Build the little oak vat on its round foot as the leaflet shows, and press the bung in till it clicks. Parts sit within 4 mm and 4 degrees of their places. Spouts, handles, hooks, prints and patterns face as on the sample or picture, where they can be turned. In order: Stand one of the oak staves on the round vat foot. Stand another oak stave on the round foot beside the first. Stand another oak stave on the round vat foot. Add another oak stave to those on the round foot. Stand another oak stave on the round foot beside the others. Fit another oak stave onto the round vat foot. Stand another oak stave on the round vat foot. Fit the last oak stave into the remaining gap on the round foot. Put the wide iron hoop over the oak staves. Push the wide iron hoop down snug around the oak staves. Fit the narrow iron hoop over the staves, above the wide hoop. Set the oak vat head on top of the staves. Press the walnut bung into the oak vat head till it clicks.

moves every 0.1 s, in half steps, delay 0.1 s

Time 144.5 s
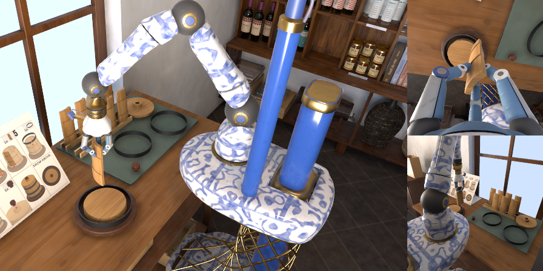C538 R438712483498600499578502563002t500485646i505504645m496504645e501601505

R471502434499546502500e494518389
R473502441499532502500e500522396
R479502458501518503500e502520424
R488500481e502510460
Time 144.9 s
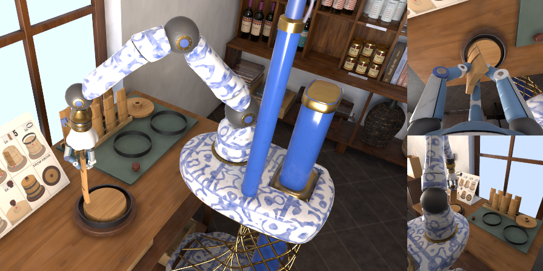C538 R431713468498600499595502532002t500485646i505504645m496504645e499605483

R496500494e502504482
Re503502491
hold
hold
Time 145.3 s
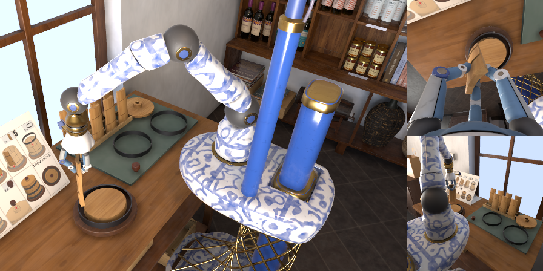C538 R429713466497600500596503529002t500485646i505504645m496504645e499607477

R503512497505502504500e505504481
R506526494508504507500e509508463
R507532492510504508500e510512455
R505532493508504507500e508516454
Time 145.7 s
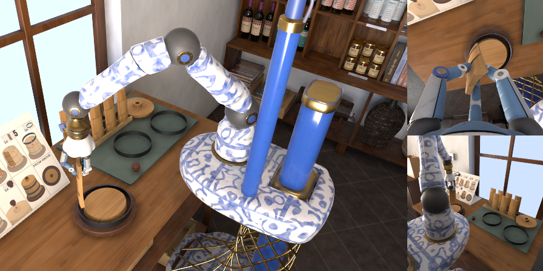C538 R430716465494600503596504528002t500485646i505504645m496504645e500608473

R503534497e504518461
R501530498503500503500e498518471
R502526501e497516480
R501522503e497514486
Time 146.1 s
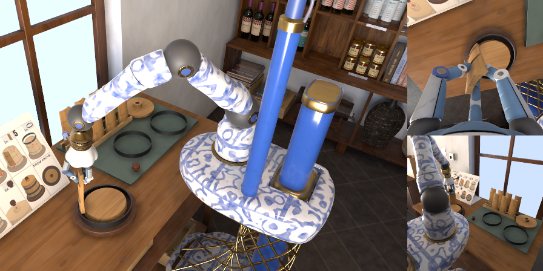C538 R430723464491599507596507527002t500485646i505504645m496504645e501611465

R502520501e496514488
R500516500e496512488
R500510500
hold
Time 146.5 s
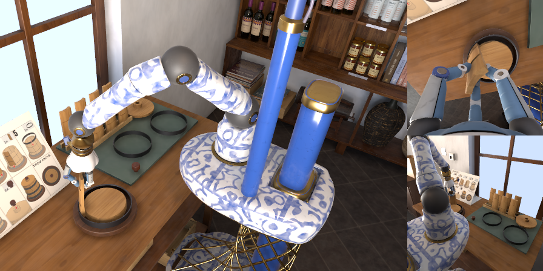C538 R430727464491599507596507527002t500485646i505504645m496504645e500614462

hold
Rt500518490i478487483m520487483
R500502500t500501500i499500500m501500500e501504492
R500500500t500499500i501500500m499500500e504506489
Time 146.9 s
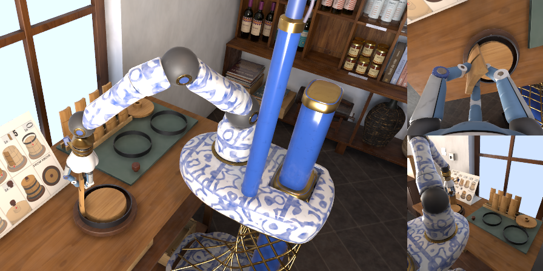C538 R430727465490599507596507527003t500485646i505504645m496504645e500614462

Rt500499500i501501500m499501500e504506489
R502500501t500499499i501500499m499500499
R502498501t500498499i501500499m498500499e503502491
R500496500t500491500i511505500m488505500e504504489
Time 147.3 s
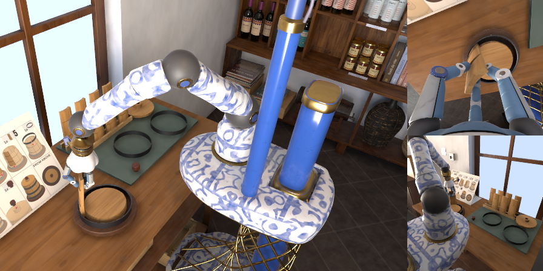C538 R430727465491599507596507527009t500481646i508506646m494506645e501615460

R500492500t500483500i516509500m483509501e505502491
R500478500t500486501i515509501m483509502e510494497
R500460500t500494501i510506501
R502440501t500502501
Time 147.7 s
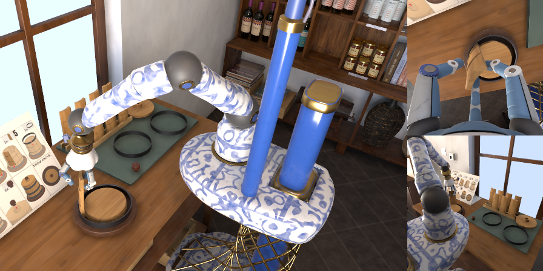C538 R430724464491599507596507527041t500466646i522513646m478513646e502615458

R501426503t500504500
R500436513501492498500m499500500
R496454528499480497500i501500500
R492476552499464497500t500501500
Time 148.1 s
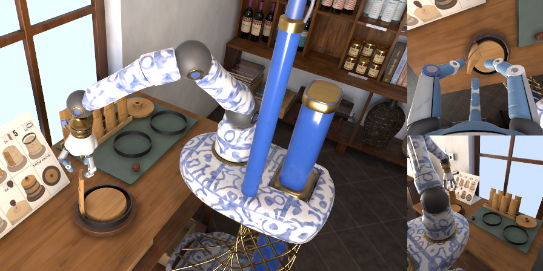C538 R430710466491599507595507531043t500470647i525515647m475515647e507609461

R491494571499452497500
R490502586499442497500
R487504595499434497500
R485502599501432496500
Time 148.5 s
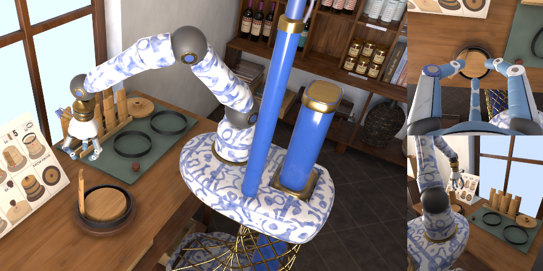C538 R428709482491600502576506565043t500471647i525515647m475515647e504605473

R485504599501432496500
R486504597501432496500
R486504597501432496500
R486504597501432496500
